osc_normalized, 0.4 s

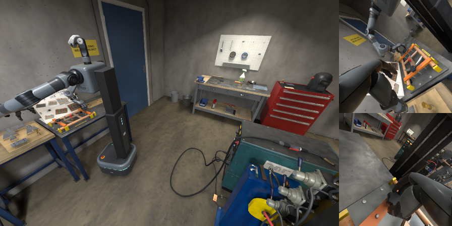R 323 -37 52, 1 -2 -100, -100 -2 -1, 36, tips 16 21 123, 26 73 125, 6 73 125, -14 66 121. L 465 383 194, 23 -25 -94, 19 96 -21, 80, tips 17 1 124, 28 -95 125, 6 -95 125, -17 -95 121. Base. Camera -889 1080 822, 12 -84 -53, -99 -16 3

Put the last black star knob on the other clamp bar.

[0.001, 0.000, -0.013, 0.000, 0.000, 0.000, 0.49, -0.045, -0.257, 0.095, 0.013, 0.158, 0.051, 0.000, 0.095, 0.035, 0.000, 0.000, 0.000, 0.000, 0.000, 0.000, 0.000, 0.000, 0.000, -0.66, 0.000, 0.000, 0.000, 0.000, 0.000, 0.000, 0.000, 0.000, 0.000, 0.000, 0.000, 0.000, 0.000, 0.000, 0.000]
